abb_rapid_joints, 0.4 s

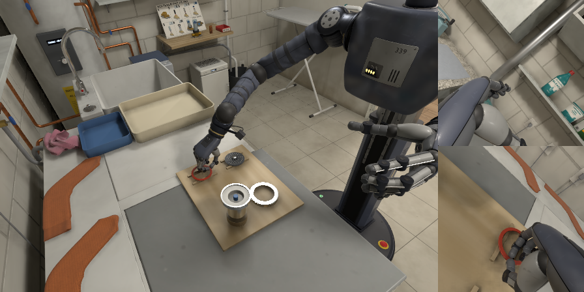R joints 40 42 -50 89 34 -60 38, 615 -257 20, 0 0 -100, 100 4 0, 0, tips 18 36 106, 19 53 108, 7 43 68, -10 41 60, -21 40 54. L joints 28 45 -15 133 12 -57 128, 571 211 417, 72 -70 -2, -70 -72 -4, 96, tips 15 12 123, 21 -106 124, 4 -106 125, -13 -107 122, -28 -104 102. Torso joints 758. Base. Camera 904 351 684, -38 -67 -64, -84 54 -8
T_ROB_R: MoveAbsJ [40.2,42.3,-50.1,89.4,33.9,-59.8,37.7], vmax, fine, tool0;
T_ROB_R: g_MoveTo 0.0;
T_ROB_R: Set_thumb [17.6,36.4,106.4];
T_ROB_R: Set_index [18.9,53.3,107.9];
T_ROB_R: Set_middle [6.5,43.4,68.2];
T_ROB_R: Set_ring [-9.5,41.2,60.4];
T_ROB_R: Set_little [-21.3,40.3,54.2];
T_ROB_L: MoveAbsJ [27.9,45.1,-14.7,132.9,11.9,-56.9,128.5], vmax, fine, tool0;
T_ROB_L: g_MoveTo 96.0;
T_ROB_L: Set_thumb [15.0,12.0,123.1];
T_ROB_L: Set_index [21.1,-105.7,124.2];
T_ROB_L: Set_middle [3.9,-106.2,125.3];
T_ROB_L: Set_ring [-12.6,-106.9,121.5];
T_ROB_L: Set_little [-28.2,-104.4,102.2];
Set_torso [758.0];
Set_base [0.0,0.0,0.0];

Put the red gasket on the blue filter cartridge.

T_ROB_R: MoveAbsJ [44.6,42.7,-50.8,93.4,37.2,-64.9,37.0], vmax, fine, tool0;
T_ROB_R: g_MoveTo 0.3;
T_ROB_R: Set_thumb [17.7,38.8,105.4];
T_ROB_R: Set_index [19.2,51.0,106.7];
T_ROB_R: Set_middle [6.4,43.3,68.7];
T_ROB_R: Set_ring [-9.6,41.3,60.3];
T_ROB_R: Set_little [-21.0,40.3,54.1];
T_ROB_L: MoveAbsJ [27.8,45.1,-14.6,132.9,11.8,-56.9,128.5], vmax, fine, tool0;
Set_base [-0.1,0.0,0.0];
